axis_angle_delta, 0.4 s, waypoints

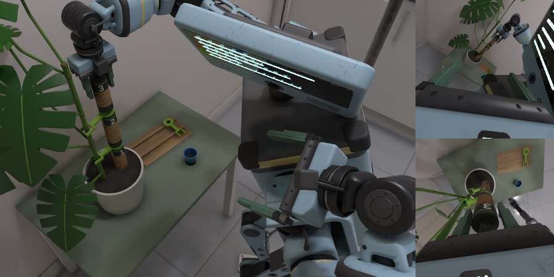R 565 -118 517, 0 0 -100, -63 -78 -1, 56. L 157 256 724, 71 -52 -47, -34 -84 41, 110. Base. Camera 224 615 1226, 4 -64 -77, -100 -8 2

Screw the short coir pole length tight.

right position: 0.1 -0.1 -0.1; rotation: 0.00 0.00 1.00 49.8
left position: 0.0 0.0 0.0
base: 0.0 0.0 0.0
